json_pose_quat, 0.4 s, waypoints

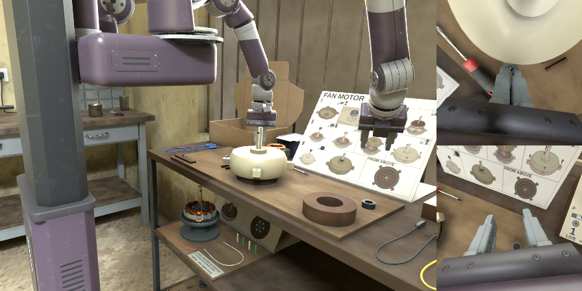R 554 -296 168, 55 35 -76, 54 -84 0, 46. L 499 70 88, -1 1 -100, -71 71 1, 8. Base. Camera -242 -705 352, 57 78 -24, 81 -59 1
{"right": {"position": [0.554, -0.296, 0.168], "rotation": [0.095, -0.901, -0.263, -0.333], "gripper": 0.046}, "left": {"position": [0.499, 0.070, 0.088], "rotation": [0.004, 0.383, -0.924, -0.005], "gripper": 0.008}, "base": [0.000, 0.000, 0.000]}

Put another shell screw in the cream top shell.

{"right": {"position": [0.554, -0.295, 0.168], "rotation": [0.094, -0.902, -0.263, -0.330]}, "left": {"position": [0.500, 0.069, 0.087], "rotation": [0.001, 0.384, -0.923, -0.002], "gripper": 0.023}}
